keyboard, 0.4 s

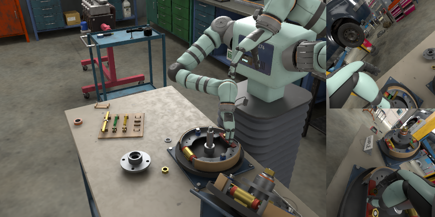R 242 732 966, -1 100 0, -12 -1 -99, 13, tips 23 21 105, 18 56 106, 5 36 62. L 215 335 756, 0 100 -1, 84 0 54, 81, tips 13 10 103, 18 -89 104, 3 -90 105. Base. Camera 814, -2 51 86, 100 3 0

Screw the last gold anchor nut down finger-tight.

R> x13 thumb -3 7 -1 index 0 -3 -1
